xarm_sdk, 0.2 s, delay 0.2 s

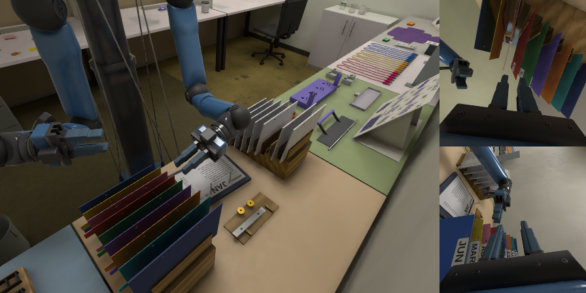R 386 -266 270, 54 84 0, 0 0 100, 32. L 521 -129 195, 2 -98 -21, 99 6 -14, 20. Base. Camera 869 -364 656, -50 53 -68, 70 72 5
right.set_servo_cartesian([385.5, -266.4, 270.0, 90.0, 0.0, 147.3])
right.set_gripper_position(291)
left.set_servo_cartesian([521.0, -129.0, 195.0, -146.8, 75.1, 125.6])
left.set_gripper_position(183)
base.move(0.0, 0.0, 0.0)

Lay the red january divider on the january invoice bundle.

right.set_servo_cartesian([385.4, -266.5, 270.1, 90.0, 0.0, 147.3])
left.set_servo_cartesian([530.2, -128.7, 187.9, -167.1, 74.8, 103.6])
base.move(0.0, 0.1, 0.0)
